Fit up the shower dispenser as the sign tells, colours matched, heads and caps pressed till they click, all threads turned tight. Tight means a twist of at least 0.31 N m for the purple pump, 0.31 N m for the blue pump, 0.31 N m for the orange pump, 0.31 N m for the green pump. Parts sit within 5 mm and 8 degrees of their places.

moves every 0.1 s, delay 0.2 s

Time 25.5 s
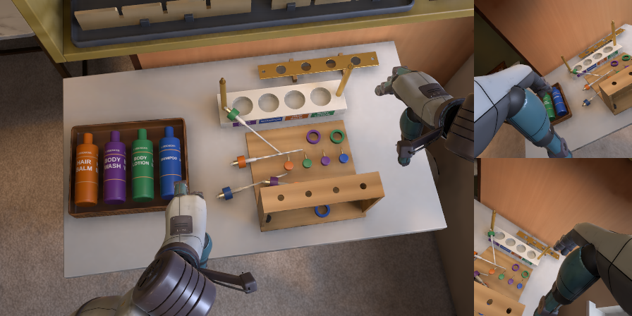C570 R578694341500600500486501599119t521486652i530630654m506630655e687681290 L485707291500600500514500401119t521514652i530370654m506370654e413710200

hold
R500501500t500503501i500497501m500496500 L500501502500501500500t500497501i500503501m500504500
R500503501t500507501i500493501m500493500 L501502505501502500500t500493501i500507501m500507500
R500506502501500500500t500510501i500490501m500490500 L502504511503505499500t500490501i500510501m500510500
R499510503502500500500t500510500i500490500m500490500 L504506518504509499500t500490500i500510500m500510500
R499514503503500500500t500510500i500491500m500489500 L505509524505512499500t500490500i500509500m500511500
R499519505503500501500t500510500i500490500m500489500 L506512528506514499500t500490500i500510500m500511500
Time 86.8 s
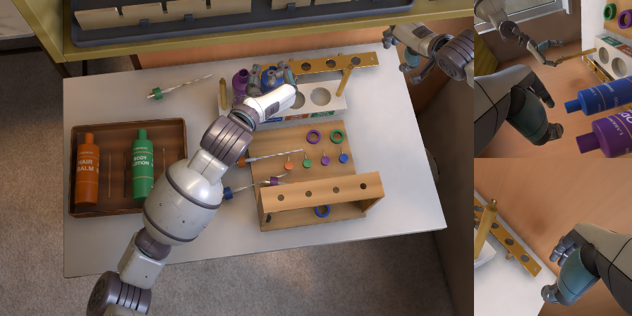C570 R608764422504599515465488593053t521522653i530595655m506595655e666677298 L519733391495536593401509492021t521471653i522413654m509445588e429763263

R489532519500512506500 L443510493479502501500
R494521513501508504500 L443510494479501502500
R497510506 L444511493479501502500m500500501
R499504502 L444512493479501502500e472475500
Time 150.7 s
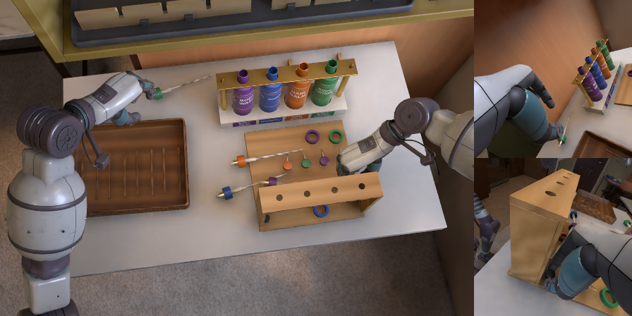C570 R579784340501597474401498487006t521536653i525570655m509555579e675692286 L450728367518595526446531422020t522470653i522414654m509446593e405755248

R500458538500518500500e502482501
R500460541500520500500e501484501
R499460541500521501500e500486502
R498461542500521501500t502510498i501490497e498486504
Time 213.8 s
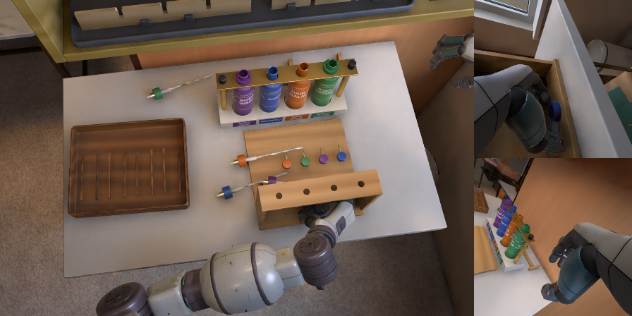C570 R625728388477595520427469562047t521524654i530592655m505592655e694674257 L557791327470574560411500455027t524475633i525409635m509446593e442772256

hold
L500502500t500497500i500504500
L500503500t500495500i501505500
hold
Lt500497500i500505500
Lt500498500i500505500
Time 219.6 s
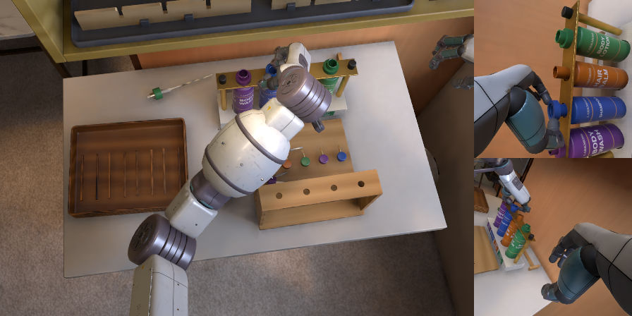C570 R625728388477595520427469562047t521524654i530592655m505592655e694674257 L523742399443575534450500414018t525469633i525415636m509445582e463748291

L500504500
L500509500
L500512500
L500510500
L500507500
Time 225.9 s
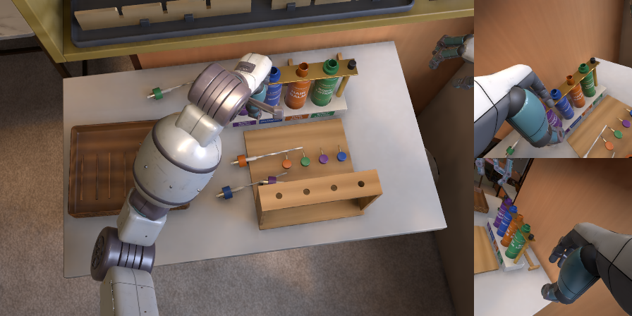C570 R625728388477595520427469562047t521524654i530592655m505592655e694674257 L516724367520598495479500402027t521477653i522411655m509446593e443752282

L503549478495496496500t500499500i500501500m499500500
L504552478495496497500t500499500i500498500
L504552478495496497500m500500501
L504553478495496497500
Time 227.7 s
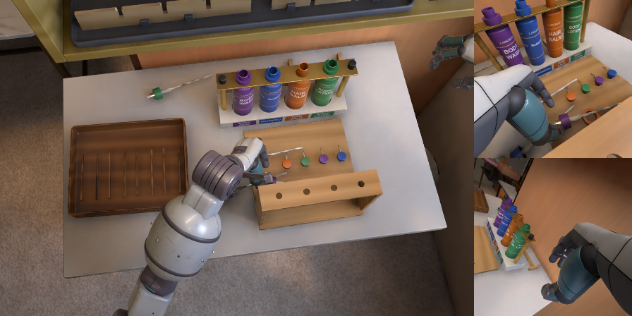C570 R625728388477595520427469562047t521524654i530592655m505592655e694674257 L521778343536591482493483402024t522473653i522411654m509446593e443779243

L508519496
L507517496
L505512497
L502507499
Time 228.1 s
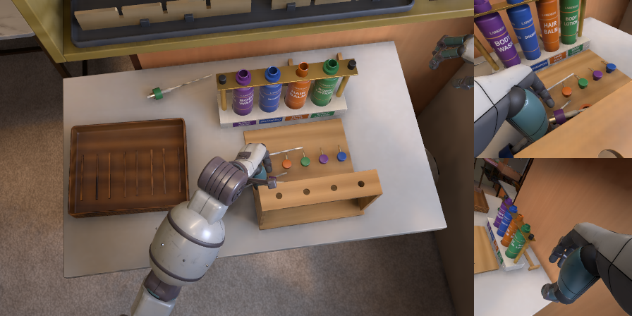C570 R625728388477595520427469562047t521524654i530592655m505592655e694674257 L524785341536591481493483402024t522473653i522411654m509446593e444782239

hold
hold
Li499499501
Li499498501
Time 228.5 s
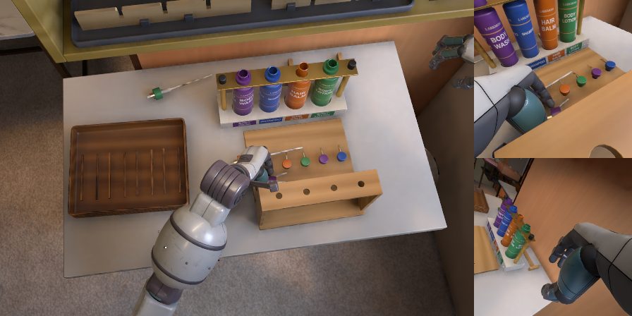C570 R625728388477595520427469562047t521524654i530592655m505592655e694674257 L524786341536592482493484402024t522473653i523412654m509446593e445782238

hold
L500503499
hold
Lt500497500i500503500
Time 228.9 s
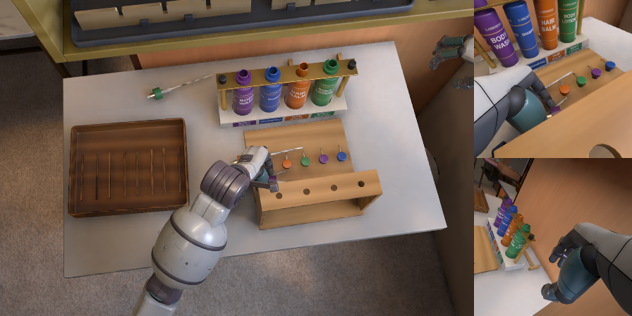C570 R625728388477595520427469562047t521524654i530592655m505592655e694674257 L524786341536592482493484402024t522473653i522412655m509446593e445782238

L500501500t500495500i501505500
hold
Lt500496500i501505500
Lt500497500i500504500
Lt500501500i499500500
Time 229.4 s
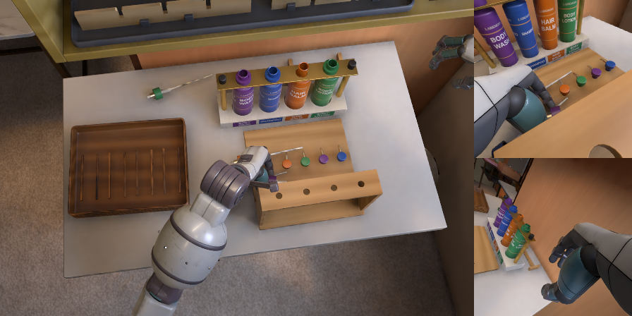C570 R625728388477595520427469562047t521524654i530592655m505592655e694674257 L524786341536592482493483402016t522468653i523417655m509446593e445782238

Lt500495499i500506499m500500499
L500499500t501489497i502512497m500501496
L500495500t501484496i502516495
L500489500t500490498i501509497m500500496
L500482500t500495499i501505499m500500496
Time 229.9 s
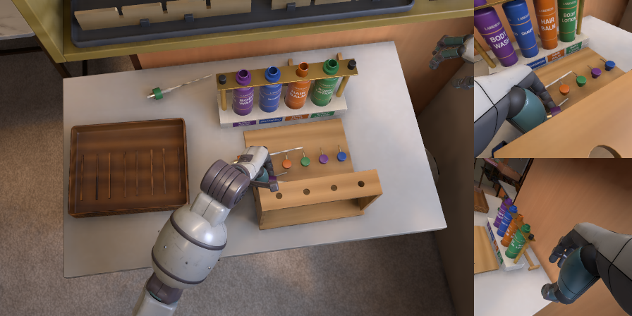C570 R625728388477595520427469562047t521524654i530592655m505592655e694674257 L524786341536591482493483402015t522467653i523418655m509446591e445782238

L500478500m500500496
L500479500m500500496
L500485500m500500496
L500492500
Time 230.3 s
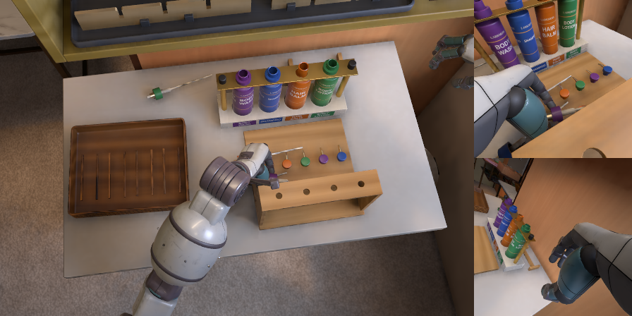C570 R625728388477595520427469562047t521524654i530592655m505592655e694674257 L524779341536592482493483402014t521467653i523418655m509446585e445780242

Lm500500496
hold
hold
L500494503501502502500m500498499
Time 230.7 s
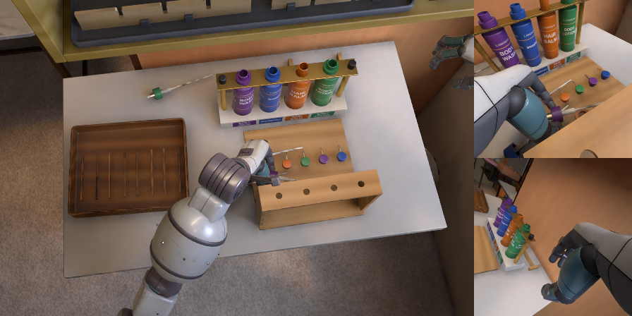C570 R625728388477595520427469562047t521524654i530592655m505592655e694674257 L524776341536592482493483402015t521467653i523418655m509446581e445780244

L500487506503503505500
L499476513506505510500t501494499i501507498
L498469517508507513500t501495499i501506498
L498463521509508515500t501494499i501507498
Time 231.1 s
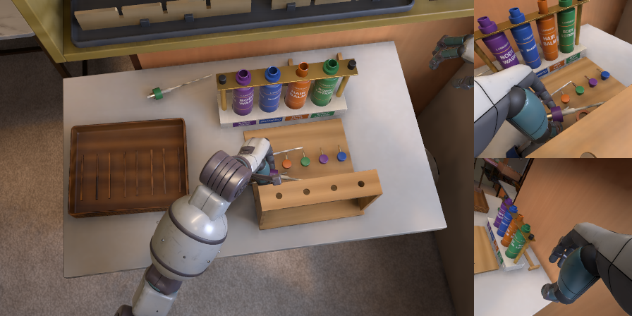C570 R625728388477595520427469562047t521524654i530592655m505592655e694674257 L524772343531593483491485401015t521467653i523418655m509444579e444777249

L497462520509508516500t500495499i500505499
L497460520509508517500
L498459520510509516500
L498459520510509516500t501494499i501507499
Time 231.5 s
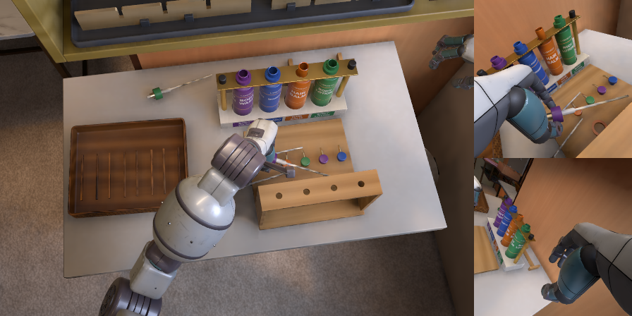C570 R625728388477595520427469562047t521524654i530592655m505592655e694674257 L522758351509599493483495402016t522467653i523418654m509444579e443766267

L498459520510508516500
L498458520510508516500e495462536
L498458520509508516500e494461533
L497458519510508516500
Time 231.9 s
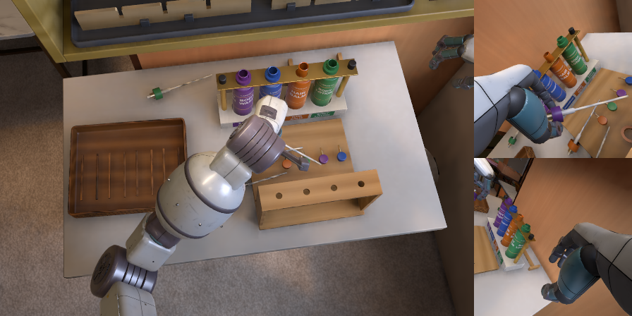C570 R625728388477595520427469562047t521524654i530592655m505592655e694674257 L520741360486599507471503404016t522467653i523418655m509444579e441752282

L498457519510508516500
L498458518510509516500
L497457519510509516500
L497458519510508515500t500493498i501507498
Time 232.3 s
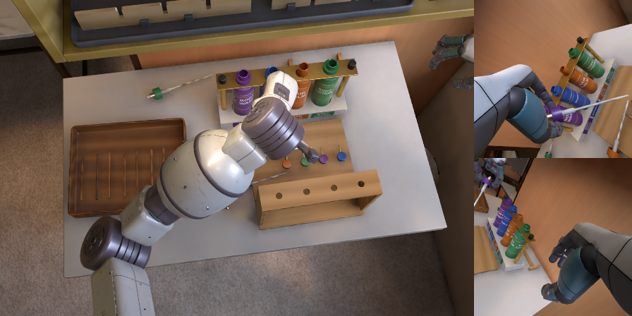C570 R625729388477595520427470562047t521524654i530592655m505592655e694674257 L518724368466591523459508409016t522467653i523418655m509444579e439736293

L497458519510508515500
L496462520510508516500t500493499
L493468521510508516500t500492499i501508499e488467511
L491475522510508516500t501490498i502510498
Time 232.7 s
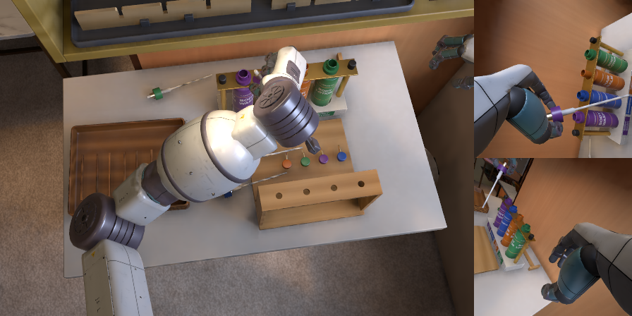C570 R625728388477595520427469562047t521524654i530592655m505592655e694674257 L516708376452580538449510415015t522467653i523418654m509444579e438725299

L490480523510508516500t501488497i502511497
L489486524510508516500t501487497i502513496
L488490523510507514500t502486497i502515496
L490494518508506511500t501485496
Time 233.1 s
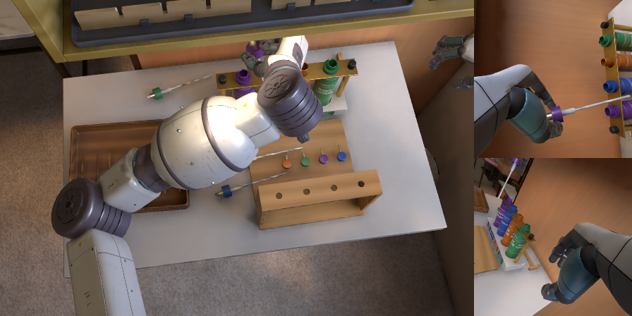C570 R625728388477595520427469562047t521524654i530592655m505592655e694674257 L513696385441561553438507422015t522467653i523418655m509444579e433714302

L494496511505504507500
L497498506502502504500t501487497i501513497m500500499
Lt501493499i501508498
Lt501495499i501507498
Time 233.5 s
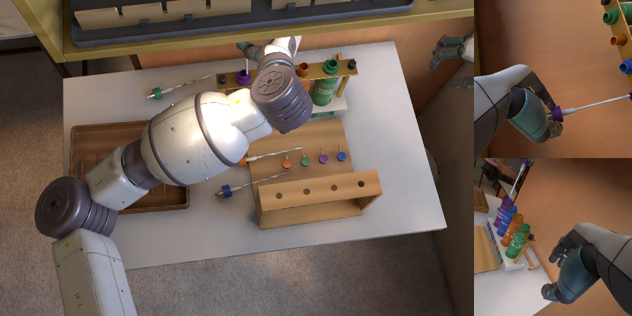C570 R625728388477595520427469562047t521524654i530592655m505592655e694674257 L509692393437545563431504428014t521466653i523419655m509444579e428710301

hold
Li501506499
hold
hold
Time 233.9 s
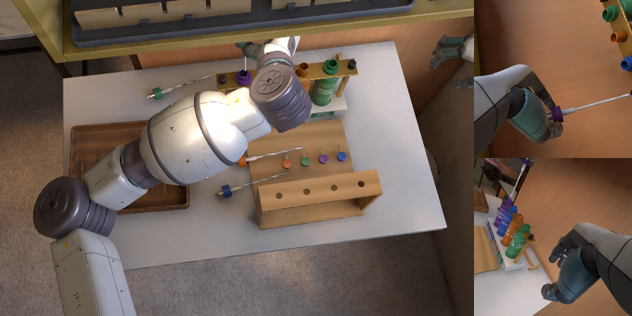C570 R625728388477595520427469562047t521524654i530592655m505592655e694674257 L509692394437543564430504428016t522467653i523419654m509444578e428709301

L500505500501500501500
L500510500501500502500
L500515500501500502500
L500516500
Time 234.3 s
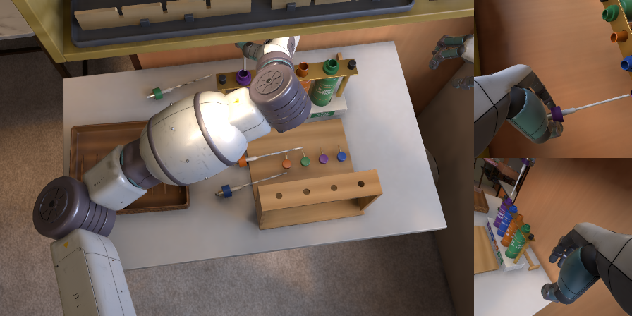C570 R625728388477595520427469562047t521524654i530592655m505592655e694674257 L508692394436543564430504428016t522467653i523418655m509444578e428710301

L500524500e496510494
L500532500e495513492
L500539500
L500543499
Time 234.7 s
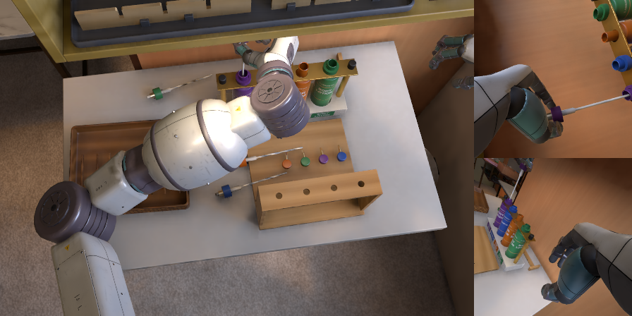C570 R625728388477595520427469562047t521524654i530592655m505592655e694674257 L508700394436541565430503428016t522467653i523418655m509444578e427713299

L500543500
L500543500e497520489
L500543500e497518489
L500540499e498517489
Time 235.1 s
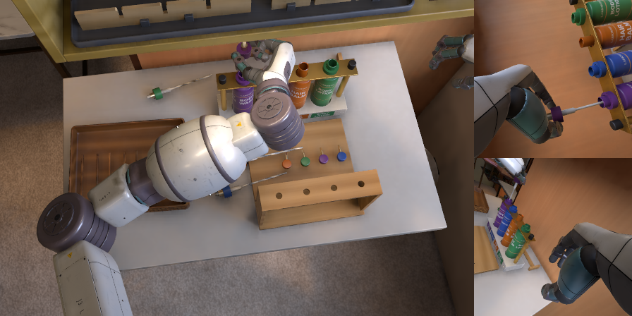C570 R625728388477595520427469562047t521524654i530592655m505592655e694674257 L508716394436541564430503428016t522467653i523418655m509444578e426721295

L500531499
L500521500
L500511500
hold
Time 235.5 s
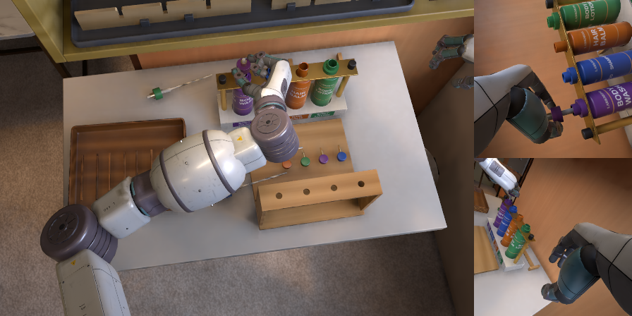C570 R625728388477595520427469562047t521524654i530592655m505592655e694674257 L508733394436541565430503428016t522467653i523418655m509444578e425729290

L500501500
hold
L500500500
hold
hold
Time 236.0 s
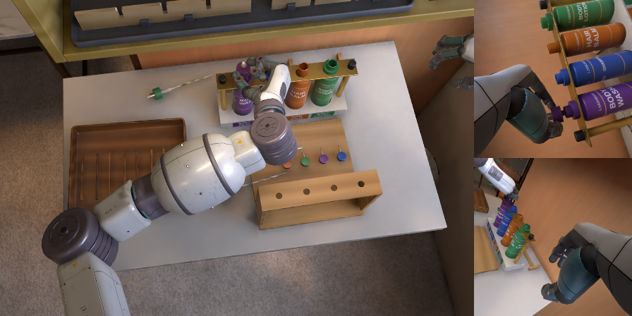C570 R625728388477595520427469562047t521524654i530592655m505592655e694674257 L508735394436541565430503428016t522467653i523418655m509444578e425730290

L500502499499500499500
L501505498
L501507499499500499500
L500507500
L500507500
L500507500
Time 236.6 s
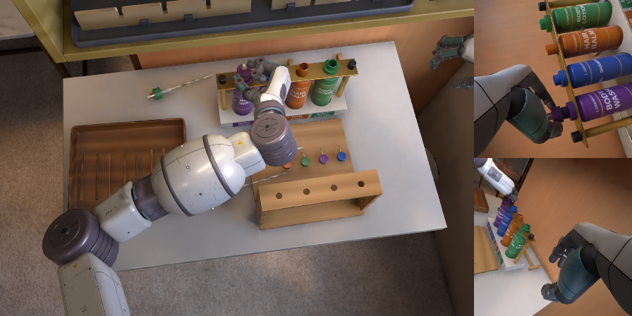C570 R625728388477595520427469562047t521524654i530592655m505592655e694674257 L509737393436543564430503428016t522467653i523418655m509444578e425731289

Lt501492499i501509498
Lt502490498i502510497
Lt503489498i502512497
Lt503487497i502513496
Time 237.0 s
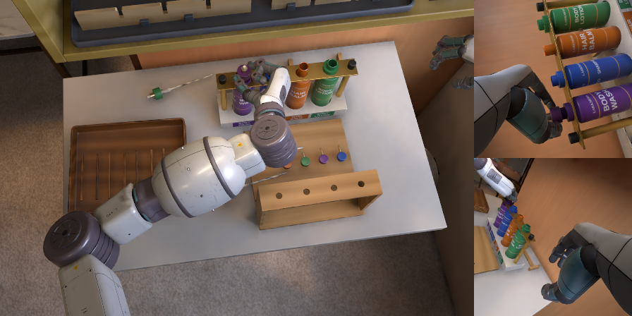C570 R625728387477595520427469562047t521524654i530592655m505592655e694674257 L509738393436542564430504428015t520467653i523418655m509444578e425732289

Lt503485496i502515496
hold
hold
L499504501
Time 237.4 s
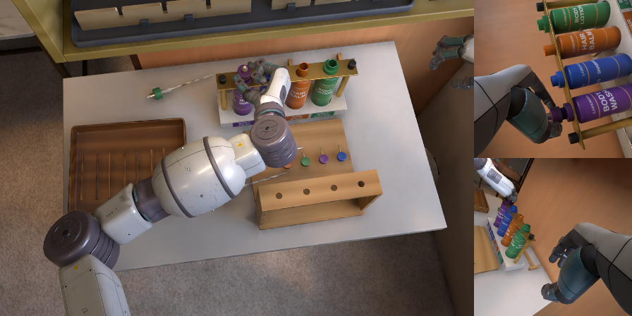C570 R625728388477595520427469562047t521524654i530592655m505592655e694674257 L509738393436542564430504428014t521466653i523418654m509444578e425732289

L498504502
L498504503
L498504504
L498504504
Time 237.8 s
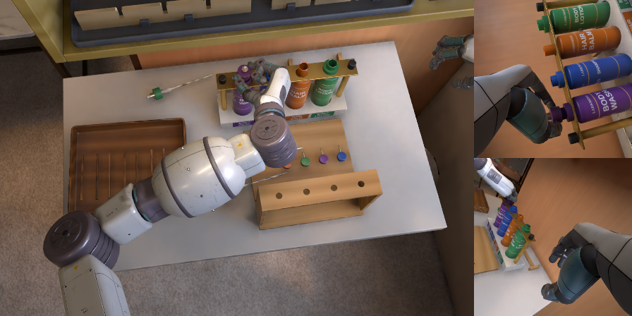C570 R625728388477595520427469562047t521524654i530592655m505592655e694674257 L509738393436542564430504428014t521466653i523418654m509444578e425732289

hold
hold
L499505500
hold
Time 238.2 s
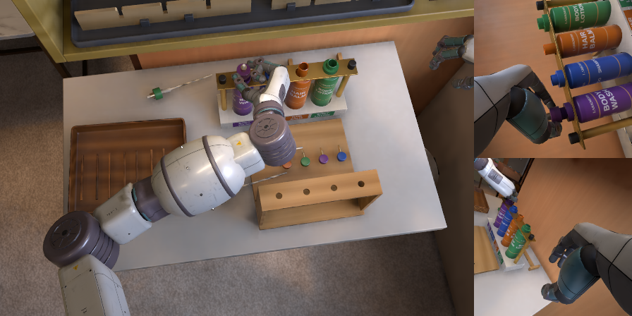C570 R625728387477595520427469562047t521524654i530592655m505592655e694674257 L508738394436542564430504428014t520466652i523418654m509444578e425732289

hold
L499504501
hold
Lt504485497
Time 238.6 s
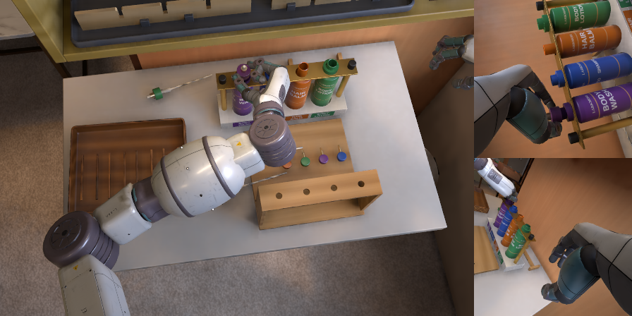C570 R625728388477595520427469562047t521524654i530592655m505592655e694674257 L508738394436542564430504428014t520466652i523418654m509444578e425732289

hold
hold
L500500501
L500497501
